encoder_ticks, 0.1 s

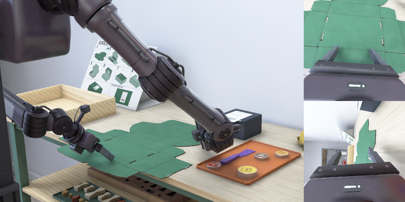R joints 24 38 -49 50 -25 54 99, 556 -203 88, 51 85 -12, 12 -21 -97, 85. L joints -6 15 -82 90 70 -37 19, 291 -3 22, 71 -1 -71, -2 -100 0, 100. Torso joints 932. Base. Camera -669 -1229 631, 68 68 -27, 70 -71 -4
2322,2478,1490,2612,1761,2659,3173,85,1976,2223,1112,3076,2840,1629,2263,100,932,0,0,2048

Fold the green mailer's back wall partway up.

2321,2479,1490,2614,1762,2658,3172,85,1977,2224,1114,3074,2835,1629,2266,100,932,0,0,2048
